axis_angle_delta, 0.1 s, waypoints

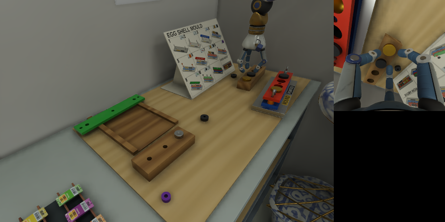R 510 35 103, 0 0 -100, 100 8 0, 44, tips 0 -30 147, 26 15 146, -26 15 146. Base. Camera 204 861 425, 60 -58 -55, -72 -69 -5

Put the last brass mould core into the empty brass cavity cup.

position: -0.1 0.1 0.0; rotation: -0.09 -0.81 -0.58 0.4; thumb: 0.0 0.0 0.0; index: 0.0 0.0 0.0; middle: 0.0 0.0 0.0
base: 0.0 -0.1 0.0
